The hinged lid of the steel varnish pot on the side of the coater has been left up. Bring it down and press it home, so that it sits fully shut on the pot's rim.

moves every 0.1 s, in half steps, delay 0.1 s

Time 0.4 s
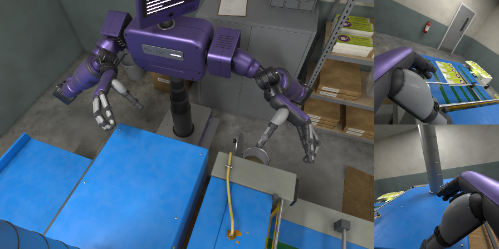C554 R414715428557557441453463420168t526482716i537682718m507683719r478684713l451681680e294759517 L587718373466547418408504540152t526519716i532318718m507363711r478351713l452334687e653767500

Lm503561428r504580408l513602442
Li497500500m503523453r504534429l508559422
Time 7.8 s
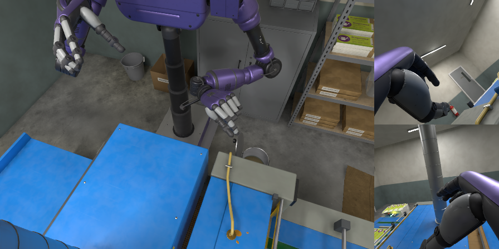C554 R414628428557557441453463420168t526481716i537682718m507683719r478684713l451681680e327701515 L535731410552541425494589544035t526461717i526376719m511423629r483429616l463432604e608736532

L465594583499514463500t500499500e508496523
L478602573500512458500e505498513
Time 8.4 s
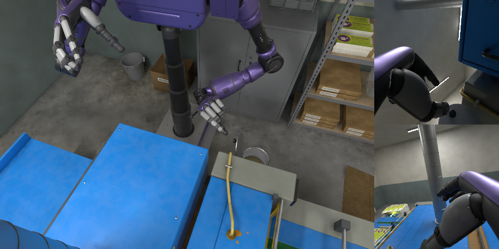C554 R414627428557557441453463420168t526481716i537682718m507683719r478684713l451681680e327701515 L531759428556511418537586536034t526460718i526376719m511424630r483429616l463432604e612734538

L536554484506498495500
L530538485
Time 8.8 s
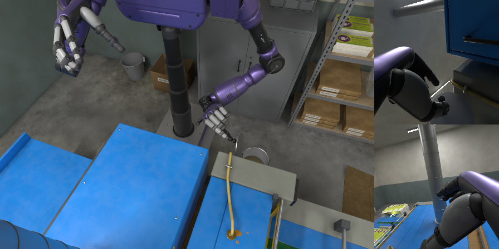C554 R414627428557557441453463420168t526481716i537682718m507683719r478684713l451681680e327701515 L537768425556510418540584537034t526460718i526376719m511424630r483429616l463432604e613734537

hold
hold
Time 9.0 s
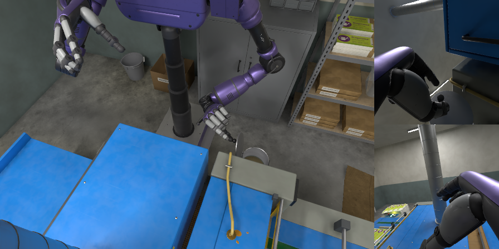C554 R414627428557557441453463420168t526481716i537682718m507683719r478684713l451681680e327701515 L537768425556511418539584538034t526460718i526376719m511424630r483429616l463432604e613734537

hold
hold
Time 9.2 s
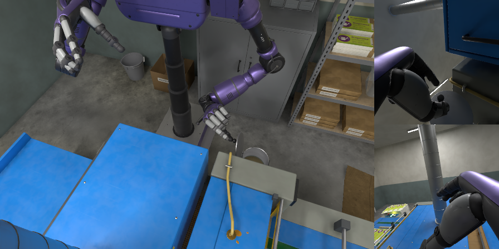C554 R414628428557557441453463420168t526481716i537682718m507683719r478684713l451681680e327701516 L537769425557512418539584539034t526460718i526376719m511424630r483429616l463432604e613734537

hold
L500498503
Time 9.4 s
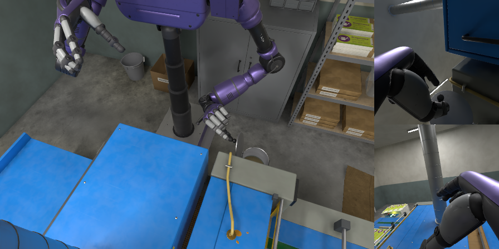C554 R414628428557557441453463420168t526481716i537682718m507683719r478684713l451681680e327701515 L537769425557512418539584539034t526460718i526376719m511424630r483429616l463432604e613734537

hold
hold
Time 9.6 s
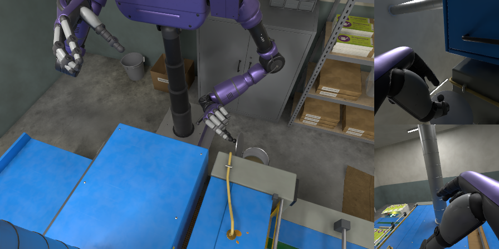C554 R414627428557557441453463420168t526481716i537682718m507683719r478684713l451681680e327701515 L537768425557512418539584539034t526460718i526376719m511424630r483429616l463432604e613734537

L510496497
L517494490
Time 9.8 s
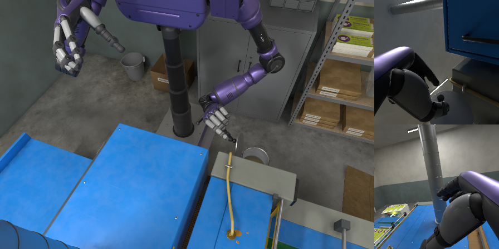C554 R414627428557557441453463420168t526481716i537682718m507683719r478684713l451681680e327701515 L537768425557512419539584539034t526460718i526376719m511424630r483429616l463432604e613733537

L522492483
L523492485
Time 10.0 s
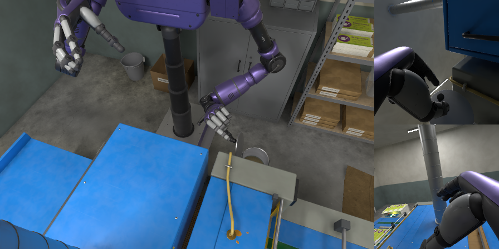C554 R414627428557557441453463420168t526481716i537682718m507683719r478684713l451681680e327701515 L540768423557512418539584539034t526460718i526376719m511424630r483429616l463432604e615732536

L525492489499500502500
L526490491t500495500i500504500
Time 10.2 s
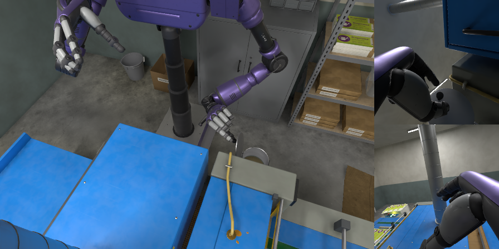C554 R414628428557557441453463420168t526481716i537682718m507683719r478684713l451681680e327701516 L542767421557512418538584539034t526460718i526376719m511424630r483429616l463432604e617731535

L522492493t500494500i500505500
L515496496t500495500
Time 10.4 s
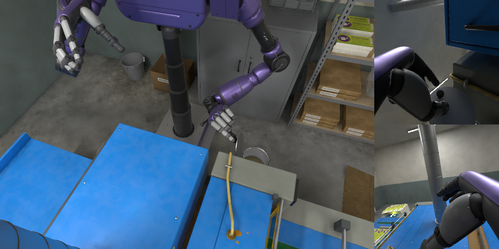C554 R414627428557557441453463420168t526481716i537682718m507683719r478684713l451681680e327701516 L545766420556512418538584539029t526456718i527379719m511424630r483429616l463432604e619729535

L509498501t500496500i500505500
Lt500496500i500505500
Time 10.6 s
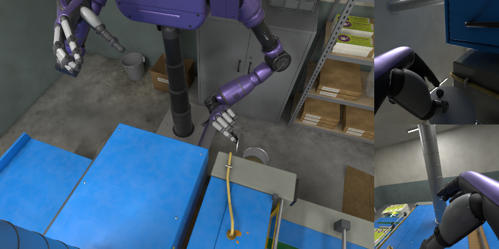C554 R414628428557557441453463420168t526481716i537682718m507683719r478684713l451681680e327701516 L546766420556512418538584539025t527454718i527381720m511424630r483429616l463432604e620729535

L500498503t500496500i500505500
Lt499496500i499505500
